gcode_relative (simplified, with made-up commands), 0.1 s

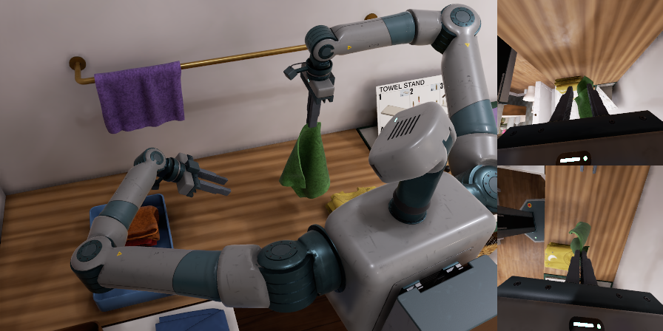R 536 -96 1214, 0 0 -100, 99 -17 0, 3. L 572 171 1019, -13 -78 -62, 98 -17 0, 35. Base. Camera -296 489 2099, 62 -29 -73, -42 -91 0

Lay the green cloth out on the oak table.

T1 G91 G1 X0.0 Y0.0 Z0.0 A0.0 B0.0 C0.0 S1.4
